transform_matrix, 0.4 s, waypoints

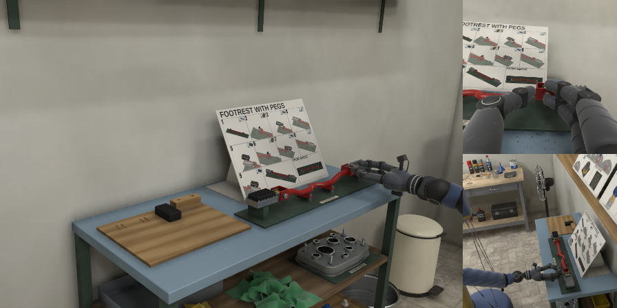R 540 -640 903, 94 -33 -1, -33 -94 0, 13, tips 0 -19 177, 15 17 178, -15 17 178. Camera 231 864 1370, 45 -85 -28, -88 -48 3
matrix: 0.005 -0.328 0.945 0.540 -0.003 -0.945 -0.328 -0.640 1.000 -0.002 -0.006 0.903; gripper: 0.013; thumb: 0.000 -0.019 0.177; index: 0.015 0.017 0.178; middle: -0.015 0.017 0.178

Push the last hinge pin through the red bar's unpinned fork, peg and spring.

matrix: 0.002 -0.326 0.946 0.533 -0.003 -0.946 -0.326 -0.630 1.000 -0.002 -0.003 0.924; gripper: 0.055; thumb: 0.000 -0.039 0.177; index: 0.015 0.038 0.178; middle: -0.015 0.041 0.178
